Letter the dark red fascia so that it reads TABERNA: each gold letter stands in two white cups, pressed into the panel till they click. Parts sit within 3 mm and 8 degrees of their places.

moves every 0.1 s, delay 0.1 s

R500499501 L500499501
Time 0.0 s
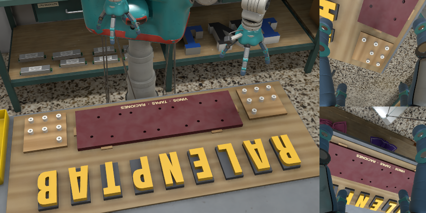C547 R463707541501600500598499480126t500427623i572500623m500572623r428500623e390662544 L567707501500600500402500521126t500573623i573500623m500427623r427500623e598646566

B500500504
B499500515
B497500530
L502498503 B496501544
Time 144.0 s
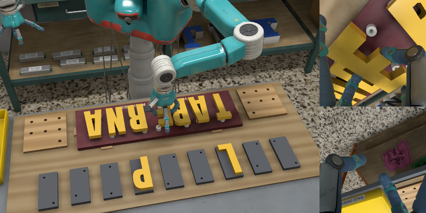C547 R363734559502600497552496415030t500479623i596500608m500522623r404500608e334682628 L500757490500600506402501482039t500525622i578500621m500472622r423500621e569694505

hold
hold
hold
hold
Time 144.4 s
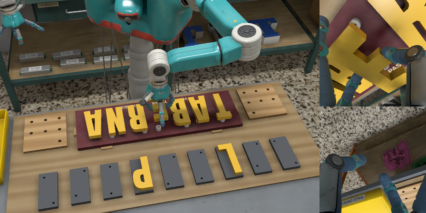C547 R363734559502600497552496415030t500479623i596500608m500522623r404500608e334682628 L498757493499600505402500482039t500525622i577500622m500472622r424500621e568694505

L500509500501500500500
L500519500502500500500e495506498
L501516500e497506499
L500508500500500500500e500505500
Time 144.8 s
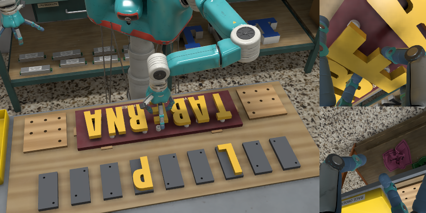C547 R363734559502600497552496415030t500479623i596500608m500522623r404500608e334682628 L498762492499600507402501482039t500525622i577500622m500472622r424500621e567696505

L500506501
L501507502
L501507501
L501506500
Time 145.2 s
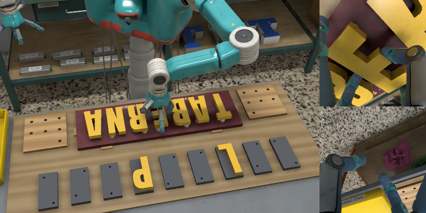C547 R363734559502600497552496415030t500479623i596500608m500522623r404500608e334682628 L498766492499600507402501482039t500525622i577500622m500472622r424500621e567698505

L501503500
L501502501
hold
hold
L500500500t500474485i499500500m500540474
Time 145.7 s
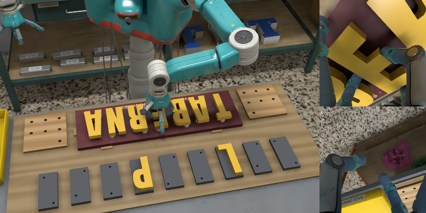C547 R363734559502600497552496415030t500479623i596500608m500522623r404500608e334682628 L498767492499600507402501482040t500525622i576500622m500472622r424500621e567698505

L500498500t500490496m500516494
Lt500501500i501500500m500500501
L500498501t500502500i501500500m500498500
Lt500503500m500498500
L500497500m500498500
L500489500t500502500
